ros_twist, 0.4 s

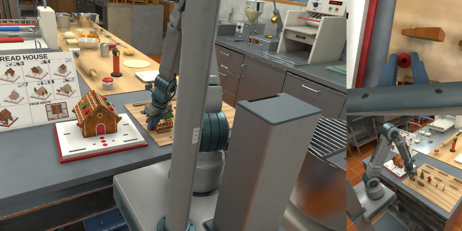R 467 -56 25, 27 7 -96, 27 -96 0, 21. Base. Camera -429 406 603, 75 -47 -46, -50 -87 8

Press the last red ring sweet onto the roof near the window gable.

twist: {linear: {x: 0.007, y: 0.018, z: 0.075}, angular: {x: -0.06, y: 0.00, z: 0.01}}
gripper: {position: 0.016}
cmd_vel: {linear: {x: 0.000, y: 0.000}, angular: {z: 0.000}}
